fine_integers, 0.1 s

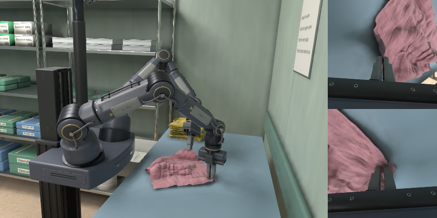R 547 57 853, 0 0 -100, 98 -22 0, 7. L 422 225 902, 0 -47 -88, -34 -83 44, 2. Base. Camera 615 -1033 1409, -25 94 -24, 96 26 3
54681,5727,85318,24535,19601,83,664,42209,22519,90157,26163,-4611,1223,226,0,0,0

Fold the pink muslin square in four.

54597,5684,84939,24547,19621,18,160,42224,22522,90142,26161,-4612,1220,530,4,-5,-2
